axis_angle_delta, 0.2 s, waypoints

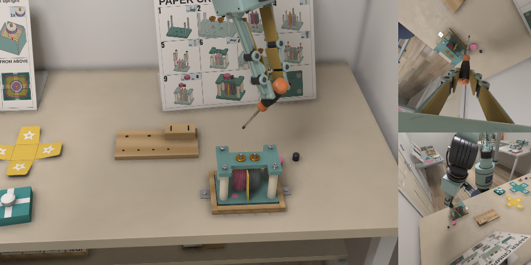R 590 -700 248, -34 -29 -89, 64 -77 0, 32. Base. Camera -322 -510 869, 77 -3 -63, -5 -100 0

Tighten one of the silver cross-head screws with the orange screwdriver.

position: -1.0 0.4 2.2; rotation: -0.32 0.29 0.90 17.2; gripper: 2.4
base: 0.0 0.0 0.0
